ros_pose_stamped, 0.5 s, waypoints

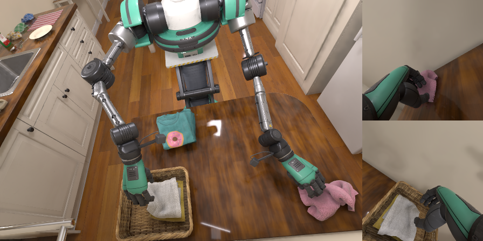R 703 -203 964, 5 0 -100, 100 -1 5, 40, tips 15 19 124, 21 75 126, 4 74 125, -13 75 122, -28 77 110. L 734 325 815, 41 35 -84, -79 -33 -52, 22, tips 15 -29 125, 21 -66 126, 4 -65 125, -13 -66 122, -27 -69 110. Base. Camera 853 16 1556, -56 -13 -82, 7 98 -20
right_pose: {position: {x: 0.7026, y: -0.2031, z: 0.9636}, orientation: {x: 0.711, y: 0.702, z: 0.019, w: 0.019}}
right_gripper: {position: 0.0404}
right_thumb: {thumb_x: 0.0154, thumb_y: 0.0188, thumb_z: 0.1244}
right_index: {index_x: 0.0212, index_y: 0.0746, index_z: 0.1255}
right_middle: {middle_x: 0.0043, middle_y: 0.0738, middle_z: 0.1254}
right_ring: {ring_x: -0.0126, ring_y: 0.0749, ring_z: 0.1217}
right_little: {little_x: -0.0278, little_y: 0.0770, little_z: 0.1095}
left_pose: {position: {x: 0.7345, y: 0.3254, z: 0.8148}, orientation: {x: -0.812, y: 0.511, z: -0.082, w: 0.268}}
left_gripper: {position: 0.0217}
left_thumb: {thumb_x: 0.0148, thumb_y: -0.0289, thumb_z: 0.1245}
left_index: {index_x: 0.0210, index_y: -0.0660, index_z: 0.1255}
left_middle: {middle_x: 0.0040, middle_y: -0.0652, middle_z: 0.1252}
left_ring: {ring_x: -0.0128, ring_y: -0.0665, ring_z: 0.1219}
left_little: {little_x: -0.0271, little_y: -0.0689, little_z: 0.1096}
base: {forward: 0.0000, left: 0.0000, turn_left: 0.000}

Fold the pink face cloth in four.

right_pose: {position: {x: 0.7025, y: -0.2031, z: 0.9637}, orientation: {x: 0.711, y: 0.702, z: 0.019, w: 0.019}}
right_gripper: {position: 0.0400}
right_thumb: {thumb_x: 0.0148, thumb_y: 0.0191, thumb_z: 0.1246}
right_index: {index_x: 0.0212, index_y: 0.0743, index_z: 0.1256}
right_middle: {middle_x: 0.0043, middle_y: 0.0737, middle_z: 0.1254}
right_ring: {ring_x: -0.0126, ring_y: 0.0747, ring_z: 0.1217}
right_little: {little_x: -0.0277, little_y: 0.0769, little_z: 0.1095}
left_pose: {position: {x: 0.7362, y: 0.3248, z: 0.8080}, orientation: {x: -0.812, y: 0.512, z: -0.084, w: 0.268}}
left_gripper: {position: 0.0231}
left_thumb: {thumb_x: 0.0149, thumb_y: -0.0276, thumb_z: 0.1239}
left_index: {index_x: 0.0210, index_y: -0.0657, index_z: 0.1257}
left_middle: {middle_x: 0.0040, middle_y: -0.0663, middle_z: 0.1250}
left_ring: {ring_x: -0.0128, ring_y: -0.0664, ring_z: 0.1219}
left_little: {little_x: -0.0270, little_y: -0.0689, little_z: 0.1097}
